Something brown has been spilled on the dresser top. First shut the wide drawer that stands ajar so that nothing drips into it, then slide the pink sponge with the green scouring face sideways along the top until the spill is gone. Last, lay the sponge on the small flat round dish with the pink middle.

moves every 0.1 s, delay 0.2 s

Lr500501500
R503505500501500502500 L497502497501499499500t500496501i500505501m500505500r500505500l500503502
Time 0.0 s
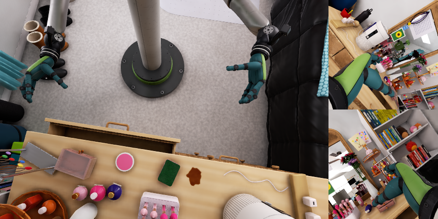C580 R398669295549504413421460453096t515488623i521606624m504606625r487607622l472604602e392684433 L560658300411490455456486589096t515512623i521394624m504394625r487393622l472396602e563686419

R508512500502500505500 L493505491502498496500r500505500
R516522501503499509500 L486510483504496492500t500496501i500504501m500505500r500505500l500503502
R523533501505498513500 L480515476507494490500t500494501i500502500m500501500l500502501
R527539502506498515500 L475518472509493488500t500488502i500506501m500502500
R530542502507499517500 L473519469509492486500t500497501i500501500m500501500e488508475
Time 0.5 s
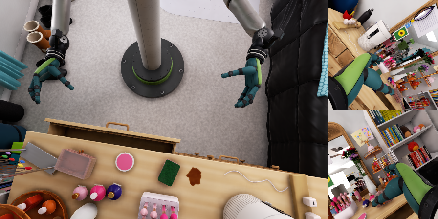C580 R403677296549512414426454451096t515488623i521606624m504606625r487607622l472604602e392684433 L556662294413500451452486586093t515508624i521400625m504399625r488399622l472399604e564686418

R530543501507499518500 L473520468509492486500t500503499i500498500e474513469
R530543501506498517500 L472520468509492486500
R530544502507498517500 L472520467509492485500e472508466
R530543502507498517500 L472520467509492485500t500502500e486503467
R530544501507498517500 L473521467509492485500e494499467
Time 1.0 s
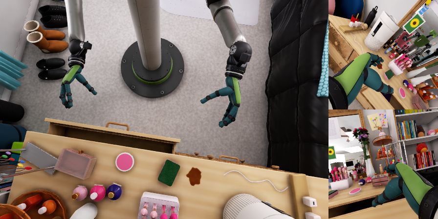C580 R418701296543537418444440443096t515488623i521606624m504606625r487607622l472604602e399686433 L541674277424529442436486576090t515505624i521400626m504400625r488400622l472400605e555690404

R528545500506498516500 L473521468509492486500e496497464
R525546500506499514500 L472520468509492486500e496494461
R521548499505499512500 L472520467509492485500e497491457
R514548497503499509500 L473521467509492485500e491489455
R508549495502499505500 L472521467509492485500e489486452
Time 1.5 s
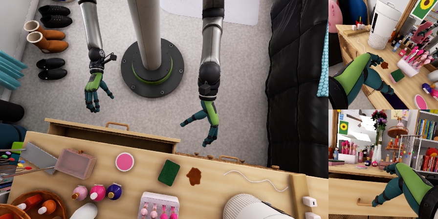C580 R433726296531557424464433435096t515488623i521606624m504606625r487607622l472604602e410689429 L527686259444556439423493564091t515506625i521400626m504400625r488400622l472400605e551689385

R502545492 L471520467509492486500e490480449
R499542488 L471521466509492486500e489474445
R497530483501500500500 L473521467509492486500e482471446
R496515479 L475519469508492487500e469471453
R496504478 L480514475507494489500
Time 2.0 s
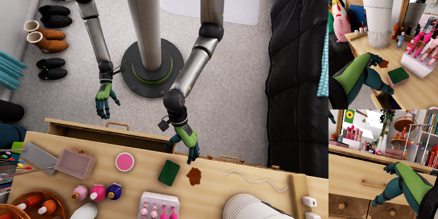C580 R436751292528561426469433433096t515488623i521606624m504606625r487607622l472604602e410692414 L512699241472578444414506551091t515506625i521400626m504400625r488400622l472400605e545680358

R496501478 L484510483505496492500
R497500478 L492506491503498496500
R497500478 L497503497
R496499476
R496500476 L500501501500500500500
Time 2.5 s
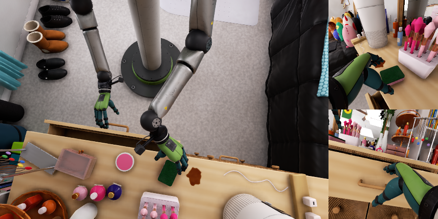C580 R434753280528561426469433433096t515488623i521606624m504605625r488605622l472604602e410693400 L504705231488586450412514545091t515506625i521400626m504400625r488400622l472400605e530668341

R496500477r500503499 L500500500
R497500479m500502500r499503499
R498500485
R499500493r499504499
hold
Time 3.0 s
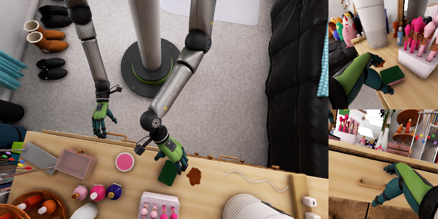C580 R432753268528561426469433433096t515488623i521606624m504606625r488606622l472604602e410691388 L504705231488586450412514545091t515506625i521400626m504400625r488400622l472400605e530668341

hold
R500500498
R499500496
R499500495
R499500494m499501499
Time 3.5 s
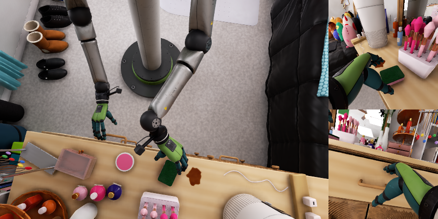C580 R432753267528561426469433433096t515488623i521606624m504606626r488607621l472604602e411691386 L504705231488586450412514545091t515506625i521400626m504400625r488400622l472400605e530668341

R499500494
R499500493
R499500494
R499500494m501499501
R499500494r499503500
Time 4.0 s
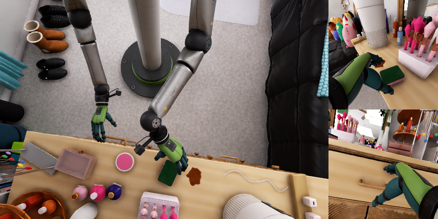C580 R431753264528561426469433433096t515488623i521606624m503607625r488607621l472604602e411690382 L504705231488586450412514545091t515506625i521400626m504400625r488400622l472400605e530668341

R499500493
R500500500
hold
hold
Rr499503499
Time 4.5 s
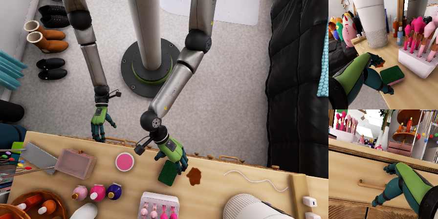C580 R431753264527561426469433433096t515488623i521606624m504606626r487607622l472604602e411690381 L504705231488586450412514545091t515506625i521400626m504400625r488400622l472400605e530668341

hold
hold
R501498506r499502499 L501504494t500499500i500501500m500502500r500502500l500499499
R502497514 L502510488500499500500t500496500i500504500m500505500r500505500l500503502
R503497525r500499500 L503515484m500505500r500505500l500505502
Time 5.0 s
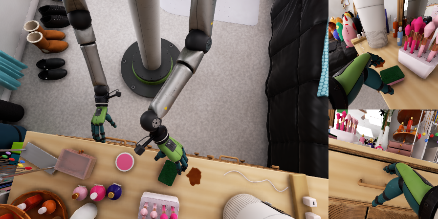C580 R431753264528561426469433433096t515488623i521606624m504606626r487608622l472604602e411690381 L504705231488586450412514545091t515506625i521400626m504400625r488400622l472400605e530668341

R505494532r501498500 L502519483500499500500t500497500i500503500m500504500r500504500l500504502e487482485
R506494536 L502521488t500501500i500499500m500501500l501500500e490482486
R505494534 L501522494t500489501i500505501m500503500l500501501e493486489
R504495526 L501519498t500499500i500501500m500501500e494490493
R503497518 L501515499t500494501i500503500m500503500e495492495
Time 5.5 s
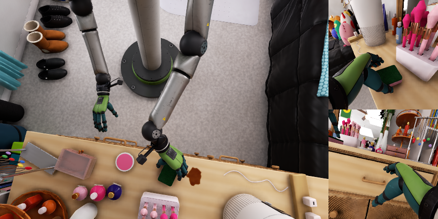C580 R433750279528562427469433432096t515488623i521606624m504606626r487607621l472604602e410693398 L505715223489586450411514544083t515503625i521404626m504406625r488406622l472403606e524661335

R502499509 Lt501479500i500510501m500507500
L500502500t500503499i500498499m500499500
Lt500494499i500503500m500503500r500506500l501505502
Lt499515498i500495499m500496500r499500500l501500500
L500500500t500508499m500497500r500498500
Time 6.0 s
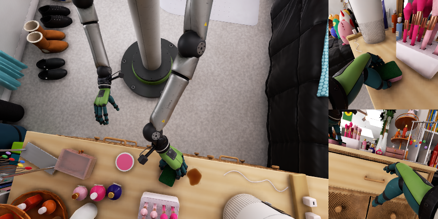C580 R435749286528562426469433432096t515488623i521606624m504606626r487607621l472604602e411693408 L506720223489586450411514544067t515491626i521409626m504409625r488406622l472405607e522658333

Lt500505499m500501500r500501500l499500500
Lt500493500i500505500m500508500r500508500l500507502
Lt500489500i500510500m500512500r500512500l500511502
Lt500488500i500510500m500511500r500512500l500507501
Li500510500m500505500r500505500l500504500
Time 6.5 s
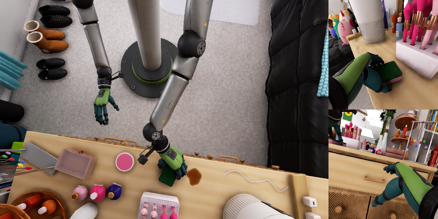C580 R435749286528562426469433432096t515488623i521606624m504606626r487607621l472604602e411693407 L506720223489586450411514544068t515494625i521410626m504413625r487412622l472411609e522658333

Lt500497500i500504500m500504500r500504500l500503500
Lt500497500i500504500r500502500l500503500
Lt500499500i500501500m500501500r500504500l500504500
Lt500494499i500504499m500502499r500505500l500505500
L506501498500502500500r500505500l500505500
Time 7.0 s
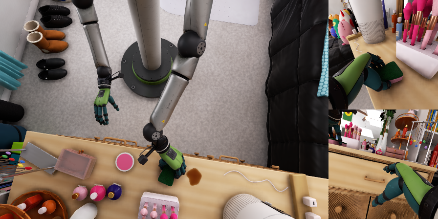C580 R435749285528562426469433432096t515488623i521606624m504606626r487607621l472604602e410693407 L506720223489586450411514544052t515487625i521420626m504421626r487421622l472419610e522658333

L516502494500505500500i500504500m500503500r500504500
L526502491500508500500t500495500i500503500r500503500l500503500
L533502489500510500500m500502500r500503500
L537503489500509500500i500503500m500502500r500503500l500502500
L538502490500506500500m500502500r500503500l500502500
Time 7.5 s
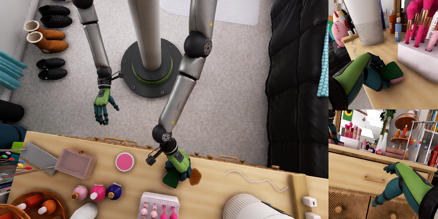C580 R435749286528561426469433432096t515488623i521606624m504606626r487607621l472604602e411693407 L513720220485586451415514551045t516484624i521424625m504424625r487427622l472426610e528658333

L537501492500503500500t499497500m500502500
L538501494m500502500r500502500l500502500
L537501495r500502500
L535500497
L525500505500500500500t499497500r500502500l500501500
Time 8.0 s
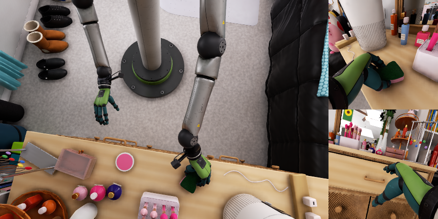C580 R435749286528561426469433432096t515488623i521606624m504606626r487607621l472604602e410693407 L533721215481586452420514558043t516484625i521425626m504426625r487430622l472428610e539657332

L512501516e530514517
L495501519m500501500
L477501514
L465501508l500501500
L462501506r500502499
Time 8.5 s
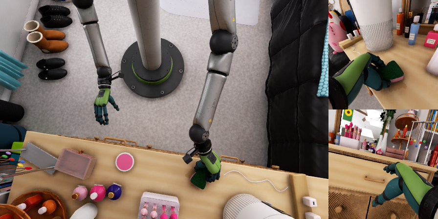C580 R435749285528561426469433432096t515488623i521606624m504606626r487607621l472604602e410693407 L540721221481586452420514558042t516483625i521425626m504426625r487430622l472429610e551661337

L462497505
L464491505
L472486504i500502500m500501500
L479483503
L488487502m500501500
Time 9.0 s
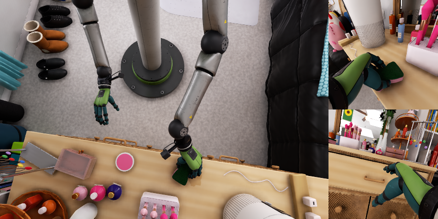C580 R435749285528562426469433432096t515488623i521606624m504606626r487607621l472604602e411693407 L521718224481586452420514558042t516483625i521426626m504427625r487431622l472430610e544664339

Lr500502500l500501500
Lm500501500
Lt499497500
Lm500501500
L495499500500501500500
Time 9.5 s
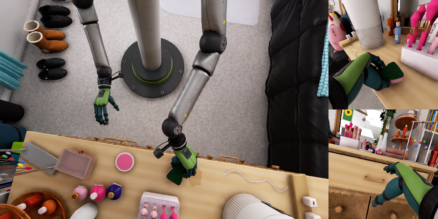C580 R435749285528562426469433432096t515488623i521606624m504606626r487607621l472604602e411693407 L516714225481586452420514558041t516483625i521426626m504427625r487432622l472431610e542665339

L488498501500502500500i500502500m500502500l500501500
L476497504500503500500e494499498
L465497506500505500500t500496500r501502500
L457495506500506501500t500496499
L454495507500506501500i500502499r500502500l501501500
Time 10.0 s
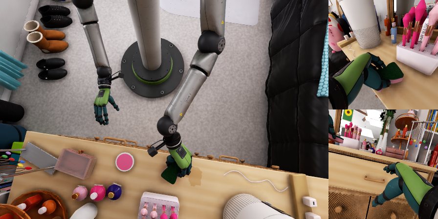C580 R435749285528562426469433432096t515488623i521606624m504606626r487607621l472604602e410693407 L509713226479586453422514561040t515482625i521427626m504429626r487432622l472432610e541665338

L452495507500506500500t500496499m500502499r500502500
L451495508500507500500i500502500l500501500
L451495507500507500500e478496497
L452495507500506500500m500501500e480490493
L454495507500506500500e483485488
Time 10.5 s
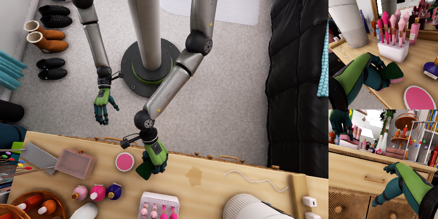C580 R435749285528562426469433432096t515488623i521606624m504606626r487607621l472604602e411693407 L483711230473586456430514570037t515481624i521428625m504430625r487434622l472432610e530665338

L455497507500506500500e484481487
L465504505500505500500e483483489
L476513503500503500500e483488494
L488517502500502500500e486493497
L495516501e491494498
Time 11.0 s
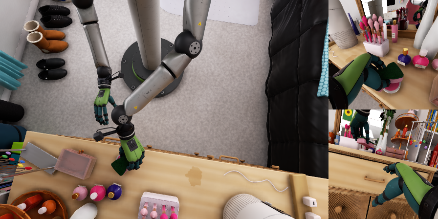C580 R435749286528562426469433432096t515488623i521606624m504606626r487607621l472604602e411693407 L460711234469586459437514576036t515481624i521429626m504430625r487434622l472433610e520657333

L500511500e495496498
L500505500
hold
hold
Lt500498500
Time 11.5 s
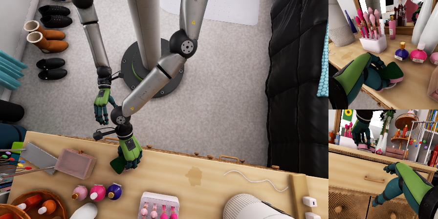C580 R435749286528562426469433432096t515488623i521606624m504606626r487607621l472604602e411693407 L458717234468586459438514577036t515481624i521429626m504430625r487434622l472433610e515655332

Lt499503500i500495500m500494500r500493500l500494501
Lt499512501i500485501m500484501r500483501l500483501
Lt500516500i500481500m500480500r500478500l500476498
Lt500514499r500483499l501484497
Lt500508499i500493499r500489499l501491497
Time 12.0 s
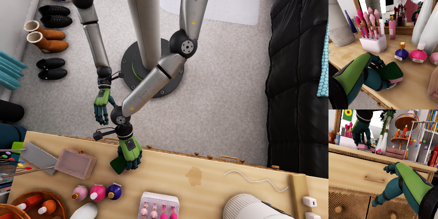C580 R435749285528562426469433432096t515488623i521606624m504606626r487607621l472604602e411693407 L458717234468586459438514577054t515488625i521419627m504419626r487422623l472420611e515655332

Lt500503500m500497500r500495499
Lm500499500
L500498500
L500491500e506495496
L500483500e511490491
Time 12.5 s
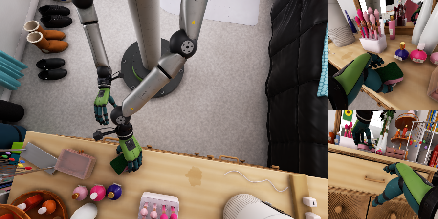C580 R435749285528562426469433432096t515488623i521606624m504606626r487607621l472604602e411693407 L458717234468586459438514577076t515499625i521408626m504408625r487407621l473407608e515655332

L500475500e517485487
L502472504e521486488
L505472514e529492492
L508475524
L511479533
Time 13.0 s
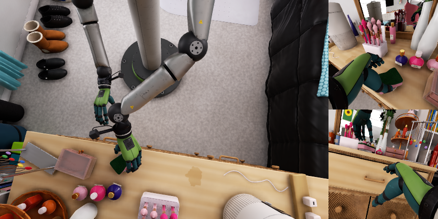C580 R435749285528561426469433432096t515488623i521606624m504606626r487607621l472604602e410693407 L459705236468585459438514577075t515499625i521408626m504408625r487407621l473407608e522649327

L513481538
L513484539e534503505
L511486534
L508490525e518506507
L505494516
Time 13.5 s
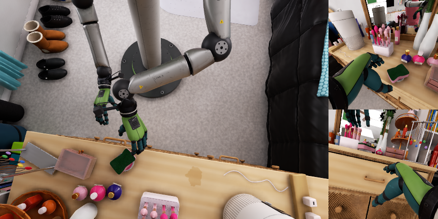C580 R435749285528561426469433432096t515488623i521606624m504606626r487607621l472604602e410693407 L465694254468585459438514577075t515499625i521408626m504408625r487407621l473407608e541650328

L503498508
hold
hold
hold
hold
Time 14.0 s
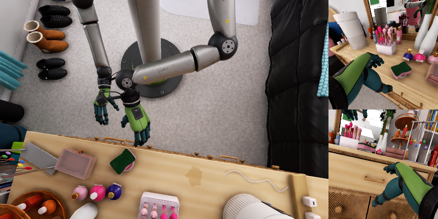C580 R435749285528561426469433432096t515488623i521606624m504606626r487607621l472604602e410693407 L468692260469586459438514577075t515499625i521408626m504408625r487407621l473407608e547652330

hold
hold
hold
hold
hold
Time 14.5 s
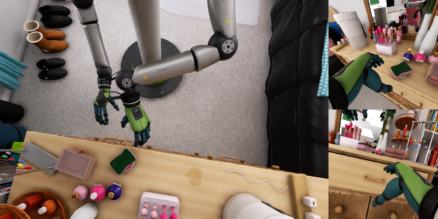C580 R435749286528562426469433432096t515488623i521606624m504606626r487607621l472604602e411693407 L467692260468586459438514577075t515499625i521408626m504408625r487407621l473407608e547652330

hold
hold
hold
hold
hold
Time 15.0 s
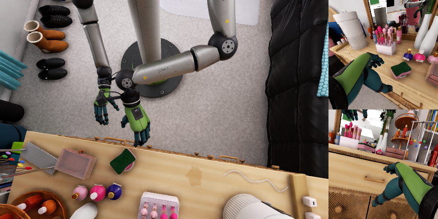C580 R435749286528562426469433432096t515488623i521606624m504606626r487607621l472604602e411693407 L467692260468586459438514577075t515499625i521408626m504408625r487407621l473407608e547652330

hold
hold
hold
hold
hold
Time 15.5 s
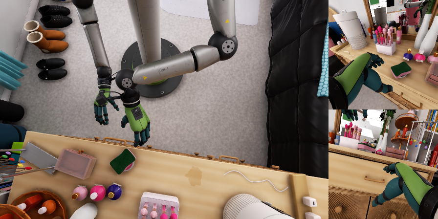C580 R435749285528562426469433432096t515488623i521606624m504606626r487607621l472604602e411693407 L467692260468586459438514577075t515499625i521408626m504408625r487407621l473407608e547652330

done
